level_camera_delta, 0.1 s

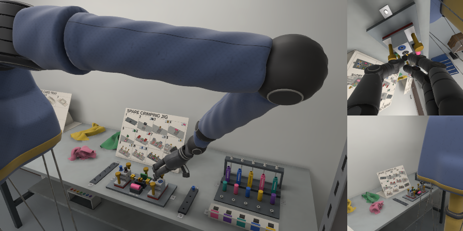R -78 621 840, -59 73 35, -71 -28 -64, 0, tips 0 -12 176, 15 15 178, -15 5 176. Base. Camera 1543, -1 38 92, 100 3 0

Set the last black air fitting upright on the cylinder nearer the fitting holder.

R492496503483493473500t500505498i500491497m500500500 B500500500
